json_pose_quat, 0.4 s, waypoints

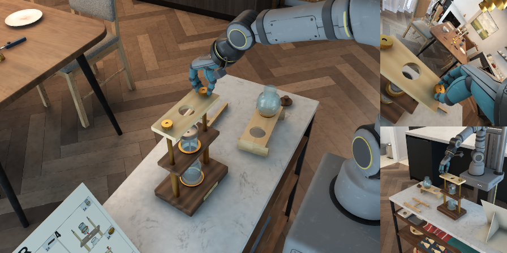R 479 -13 302, 0 0 -100, 99 -15 0, 16, tips 10 24 104, 18 53 105, 4 52 105. Base. Camera 117 589 843, 41 -60 -69, -85 -52 -5
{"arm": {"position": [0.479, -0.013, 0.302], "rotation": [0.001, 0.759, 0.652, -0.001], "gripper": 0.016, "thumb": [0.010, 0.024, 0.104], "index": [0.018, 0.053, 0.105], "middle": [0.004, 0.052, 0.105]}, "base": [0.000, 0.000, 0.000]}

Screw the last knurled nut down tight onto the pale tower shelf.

{"arm": {"position": [0.479, -0.014, 0.315], "rotation": [0.002, 0.761, 0.648, -0.001], "gripper": 0.022, "thumb": [0.010, 0.021, 0.104], "index": [0.018, 0.056, 0.105], "middle": [0.004, 0.055, 0.106]}}
